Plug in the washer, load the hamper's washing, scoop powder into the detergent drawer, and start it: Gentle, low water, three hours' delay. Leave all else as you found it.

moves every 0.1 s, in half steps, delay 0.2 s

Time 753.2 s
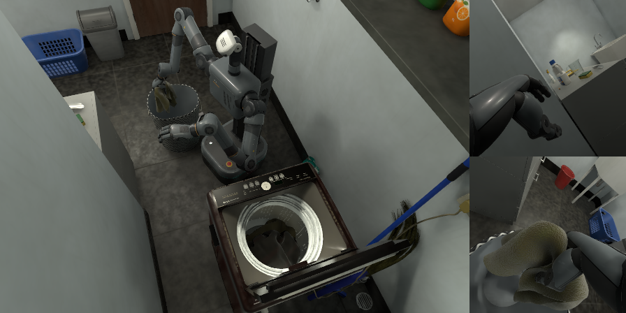C561 R389889599527596500404527505019t522522624i525559623m506555627r486557620e438763633 L431789439438578498577562516063t517493624i527414624m506414625r484413621e529841433

R500458500e500458500 L500458500e500458500
R500460500e499458498 L500460500e500458500
R500460500e499458498 L500460500e500460500
R501460502e500460500 L500460500e500460500
R503456500e503458500 L500456500e499458498
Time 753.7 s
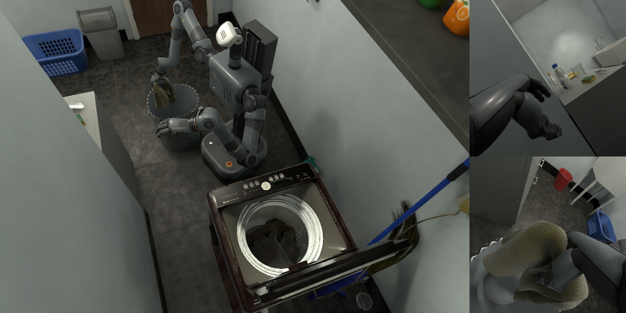C561 R388878599527596500404527505019t522522624i525559623m506555627r486557620e438752633 L431778439438578498577562516063t517493624i527414624m506414625r484413621e529830433

R502456499e502458499 L500458500e500458500
R500460500e499460498 L502460499e501460502
R500462500e497462500 L502462499e501462502
R500458500e500458500 L500458500e500460500
R500456500e502456499 L501456502e499456498
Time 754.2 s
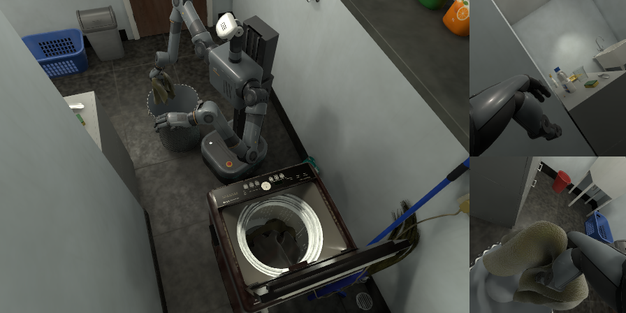C561 R389867599527596500404527505019t522522624i525559623m506555627r486557620e438741633 L431767439438578498577562516063t517493624i527414624m506414625r484413621e529819433

R503458500e500458500 L501460502e500460500
R503460500e500460500 L500460500e501460502
R500460500e497460500 L500460500e501458502
R500458500e499458498 L500456500e500456500
R500456500e500456500 L500456500e500456500
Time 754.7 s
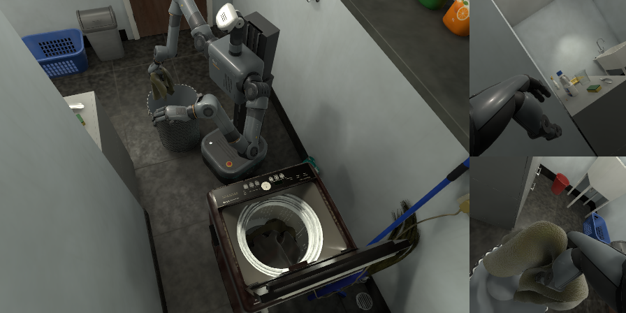C561 R389856599527596500404527505019t522522624i525559623m506555627r486557620e438730633 L431756439438578498577562516063t517493624i527414624m506414625r484413621e529808433

R500454500e502454499 L502454499e499456498
R500458500e499458498 L502460499e500460500
R503460500e500460500 L500462500e500462500
R503462500e498462501 L500462500e501462502
R500460500e498460501 L500458500e501458502
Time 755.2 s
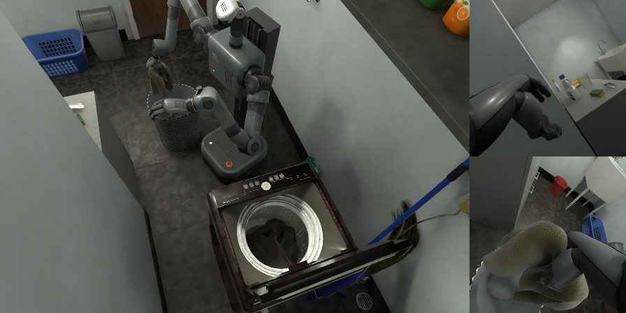C561 R389845599527596500404527505019t522522624i525559623m506555627r486557620e438718633 L431745439438578498577562516063t517493624i527414624m506414625r484413621e529797433

R500460500e496460501 L500460500e504460502
R500466500e493462501 L500466500e507462505
R502472499e494470499 L500474500e505470503
R502480499e499478498 L500480500e501480502
R500486500e500486500 L500486500e499486498
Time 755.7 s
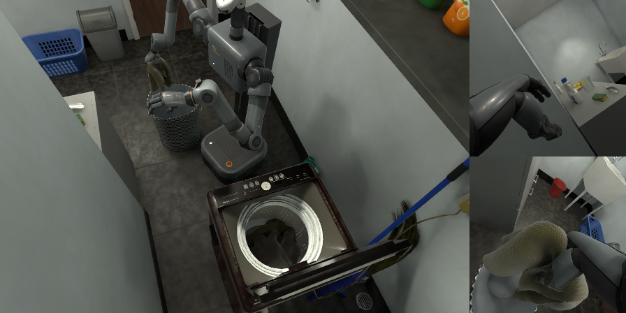C561 R389835599527596500404527505019t522522624i525559623m506555627r486557620e437709633 L431735439438578498577562516063t517493624i527414624m506414625r484413621e530786434

R500490500 L502490499
hold
hold
L500498500
hold
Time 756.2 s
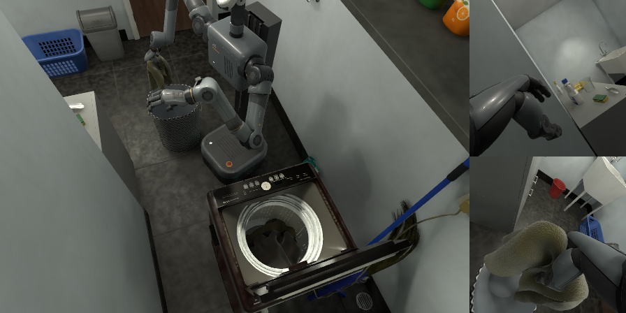C561 R389834599527596500404527505019t522522624i525559623m506555627r486557620e437707633 L431733439438578498577562516063t517493624i527414624m506414625r484413621e530785434

hold
hold
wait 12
R493488478498496501500
R483474452498492504500
R475460430497488505500
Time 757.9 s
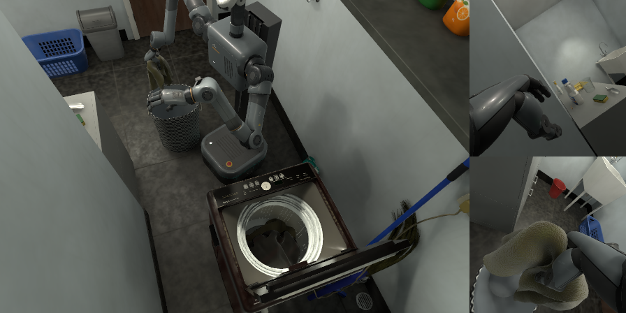C561 R388833599527596500404527505019t522522624i525559623m506555627r486557620e437707633 L431733439438578498577562516063t517493624i527414624m506414625r484413621e530785434

R470452417495486509500
R468448411493484511500
R466446409493484511500
R468446411493484511500
R469446410492482512500t500547479 L500500500
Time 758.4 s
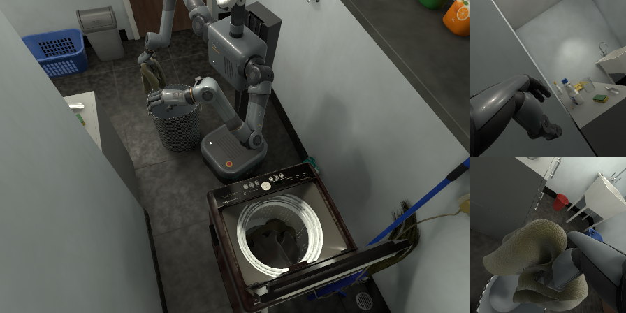C561 R380822578519598499402519493018t523522624i525559623m506555627r486557620e435708632 L431733439438578498577562516063t517493624i527414624m506414625r484413621e530785434

R473444411493482513500
R476440412493484513500i498481492
R479440412493484513500
R483438411493484513500 L503500498
R489436412493484513500i498479491 L516500482
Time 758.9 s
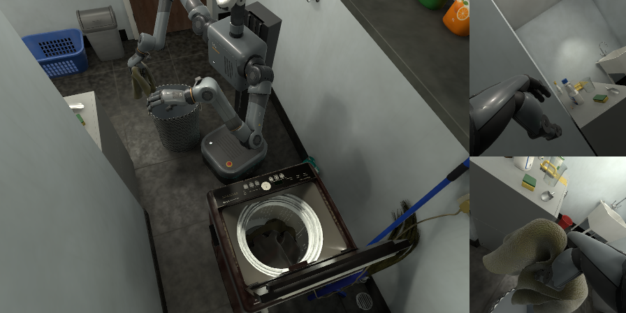C561 R372807554509599495403507478018t525524624i525561623m506556628r487557620e430713631 L431733439438578498577562516063t517493624i527414624m506414625r484413621e530785434

R493434414493484513500 L532500467
R499432414492484516500 L542498459
R504430415492484516500 L542500457
R508430417492484516500t497545479 L542500457
R512430419492484516500 L541500458
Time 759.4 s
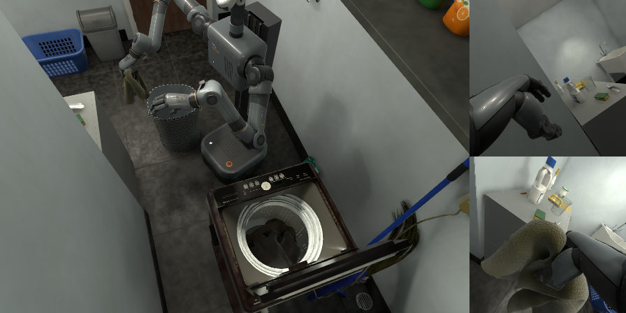C561 R370790530497599489407493464017t526525623i525561624m506556628r487557620e422719627 L437733432438578498577562516063t517493624i527414624m506414625r484413621e537786434

R518428422492484516500m500478488e469514471 L539500459
R522426424491484517500 L537500460
R527424425491486517500i498477490 L526498475
R530424428491486517500
R531422430489484519500
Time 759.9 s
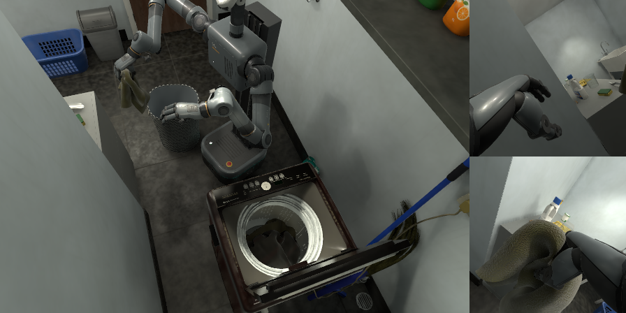C561 R374771509485597481415478452016t527526623i525562624m506556628r487557620e413724619 L448733421438578498577562516063t517493624i527414624m506414625r484413621e543787435

R533424433488484517500r500496499
R538422435488484517500
R539422436489484519500t496543479
R540422435489484519500r500495498
R542422437488486517500e477498445
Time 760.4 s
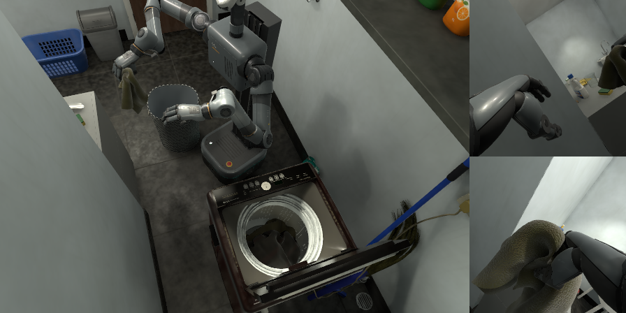C561 R382750490474592469426461445015t528527623i525562624m506556628r487556620e405728607 L448733421438578498577562516063t517493624i527414624m506414625r484413621e543787435

R541422439488486517500e480494442
R541422439489484519500e483490442
R541424442488486517500
R539430446488486517500
R532440454491488515500
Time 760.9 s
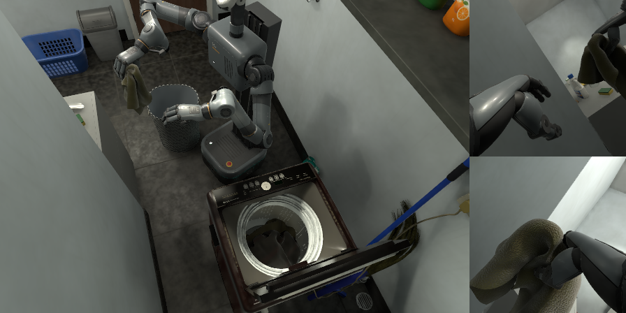C561 R392729472466584457441445440014t530528623i525563625m506556628r487555620e400726591 L448733421438578498577562516063t517493624i527414624m506414625r484413621e543787435

R527450463492492512500
R517470479493494508500t494541480
hold
hold
hold
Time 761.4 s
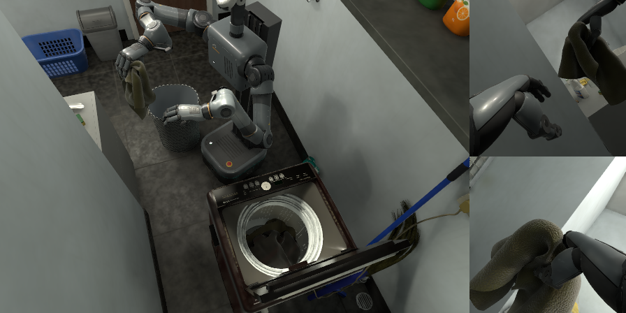C561 R399717462462577449451437440014t530529622i525563625m506556628r487554620e398725583 L448733421438578498577562516063t517493624i527414624m506414625r484413621e543787435

R501500502500500503500
hold
hold
hold
hold
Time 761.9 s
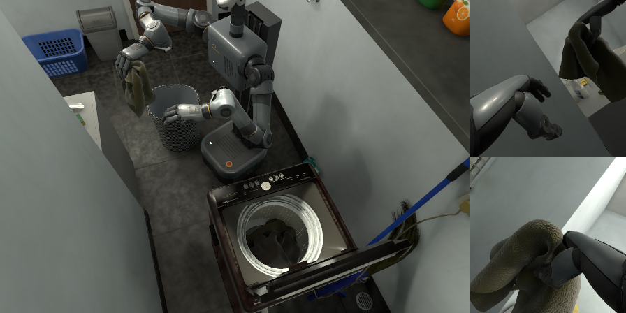C561 R399717462462577449451437440014t530529622i525563625m506556628r487554620e398725583 L448733421438578498577562516063t517493624i527414624m506414625r484413621e543787435

B500500502
B502500509
R500498500 B504500522
R500498497 B506500536
L503502495 B508500549
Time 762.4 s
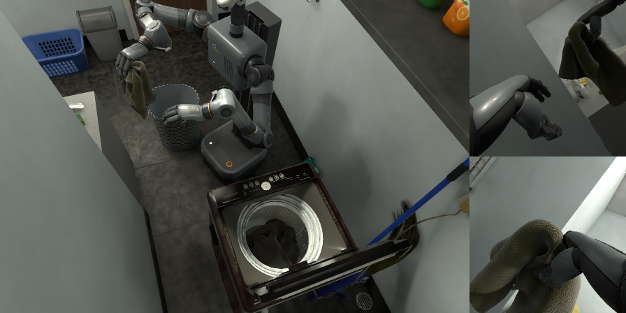C561 R400717461463577449452436439014t530529622i525563625m506555628r487554620e397725579 L449733420438578497577562517063t517493624i527414624m506414625r484413621e545787435

R503500495 B510501558
R505500496 B511501566
B512501571
B513501575
B514501578
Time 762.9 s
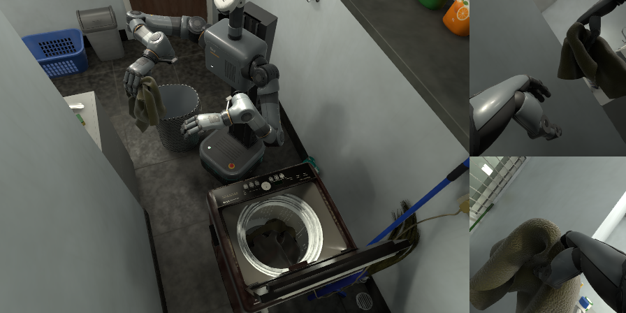C561 R416717434474577442465436431013t532529622i525562624m506554627r487553619e389725547 L473733404440578484572562532063t517493624i527414624m506414625r484413621e565787440

L503500500 B514501578
B513501575
B512501570
L500498503 B511501562
Rt491542480m500482490 B509501553
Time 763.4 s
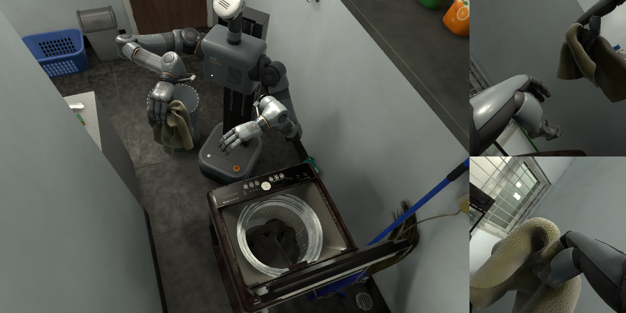C561 R447717404491577437486436424012t533529622i525561624m506552627r487552619e389725505 L510733391447578468560562551063t517493624i527414624m506414625r484413621e588787451

B507501542
R497498502 B505500530
Ri498477490 L497498502 B504500518
R495498504 B503500508
L496498501 B506500510
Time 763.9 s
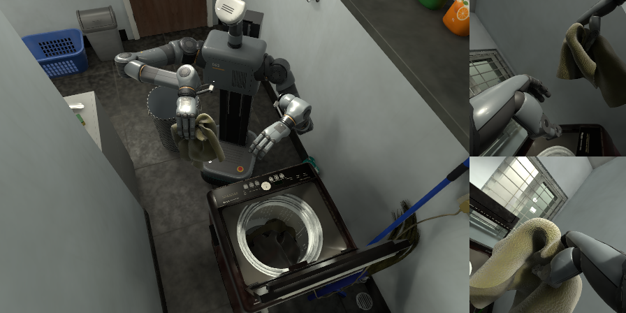C561 R468717391501577436499436423011t534529622i525561624m506551626r487551619e393725484 L532733389452578460550562560063t517493624i527414624m506414625r484413621e598787459

R497500502 B515501521
R502500499503498500500 B525501537
L505506491 B534502549
R507504487 B541502557
B547503566
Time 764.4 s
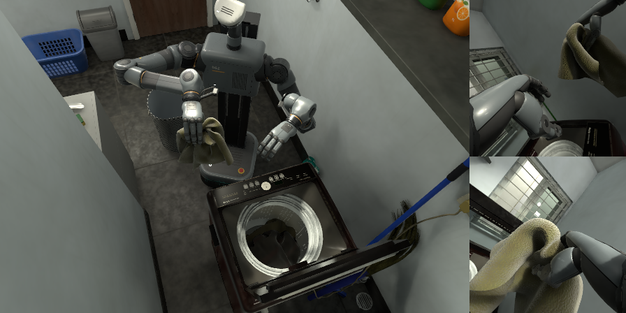C561 R478716381507577437505436423011t535529622i525561624m506551626r487551618e397725463 L542732384456578456545562564063t517493624i527414624m506414625r484413621e603787459

L503500500 B550503571
B552504574
B552504574
B551504572
B547503565
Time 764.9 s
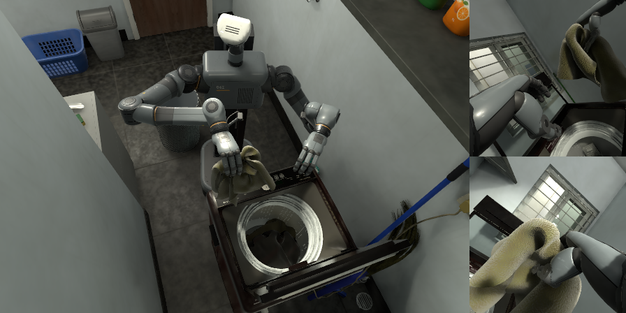C561 R516717351523577441525437427010t536528622i525560624m506549626r487551618e417725408 L577733370469578446527562574063t517493624i527414624m506414625r484413621e616787459

B541503557
L497496505 B534502548
R496496508 B526502537
L497496505 B517501522
R494496505 L494498502 B507501509
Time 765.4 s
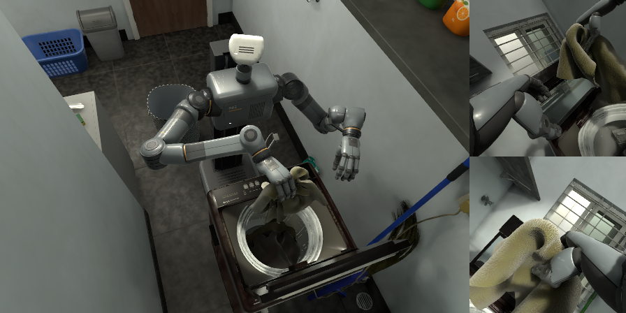C561 R554717333535577447541437434009t536528622i525559624m506549625r487551618e441725370 L609733366482578441510562578063t517493624i527414624m506414625r484413621e626787461

R491496505
hold
hold
hold
hold
